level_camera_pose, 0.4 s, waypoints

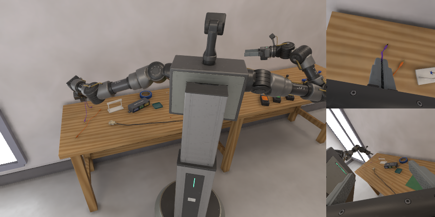R 502 447 1223, -92 19 33, 37 18 91, 110. L -596 869 1357, -14 81 57, 97 0 24, 2. Base. Camera 1007, 0 57 82, 100 0 0
R625612556408519533537518591110 L351717589486581557597500524002 B500500500

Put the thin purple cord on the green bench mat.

L353692608486575564598500521000
